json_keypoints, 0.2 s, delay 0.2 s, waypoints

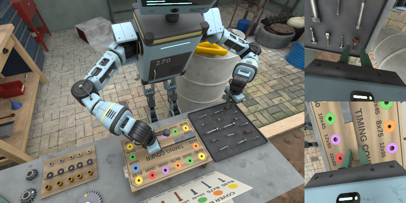R 526 -239 135, 1 39 -92, 100 -1 0, 21. L 384 313 63, -1 14 -99, -100 1 1, 31. Base. Camera 806 -358 838, -61 20 -77, 34 94 -2
{"right": {"points": [525.2, -285.2, 245.6, 505.5, -238.7, 134.8, 546.4, -238.9, 135.0]}, "left": {"points": [384.9, 295.8, 181.8, 358.6, 313.1, 63.3, 409.2, 312.5, 62.7]}, "base": [0.0, 0.0, 0.000]}

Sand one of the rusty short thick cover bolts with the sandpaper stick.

{"right": {"points": [525.1, -284.9, 245.5, 515.9, -238.8, 134.6, 536.3, -238.9, 134.8]}, "left": {"points": [384.4, 295.4, 176.6, 358.3, 313.4, 58.1, 408.9, 312.8, 57.7]}, "base": [0.2, -0.1, 0.000]}
